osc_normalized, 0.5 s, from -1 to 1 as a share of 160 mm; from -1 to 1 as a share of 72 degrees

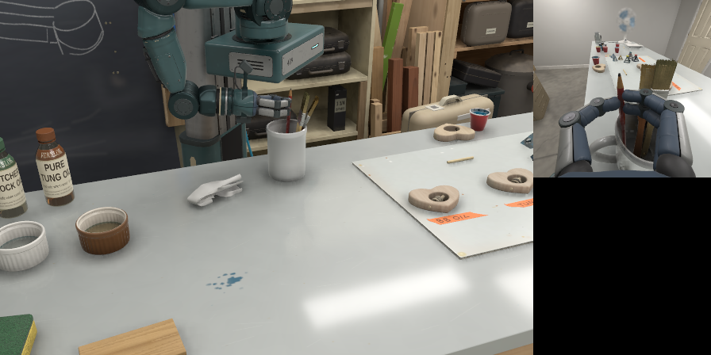R 222 -183 150, 86 51 -9, 51 -85 10, 2, tips 0 -9 107, 10 7 108, -10 7 108. Camera 677 -1172 548, -41 78 -47, 89 45 -2

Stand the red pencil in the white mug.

[0.001, 0.001, -0.023, 0.000, 0.000, 0.000, 1.00, 0.000, 0.000, 0.000, 0.000, 0.000, 0.000, 0.000, 0.000, 0.000]
